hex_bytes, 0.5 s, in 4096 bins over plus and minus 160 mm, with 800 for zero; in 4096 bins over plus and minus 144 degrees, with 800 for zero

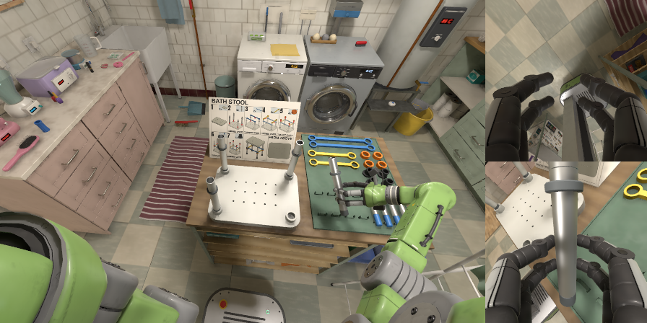R 366 662 366, -65 64 41, 72 35 61, 21, tips 18 -18 146, 18 19 146, -18 19 145, -18 -18 146. L -565 648 133, 0 100 0, 68 1 73, 34, tips 18 25 147, 18 -25 147, -18 -25 147, -18 25 147. Base. Head 8 52. Camera 805, 0 79 61, 100 0 0

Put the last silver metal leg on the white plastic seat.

9C81F2A7C8509BB6DBF3D8008008008008008008008008008008008008047FD803800800800BB8800800800800800800800800800800800800800800800800800
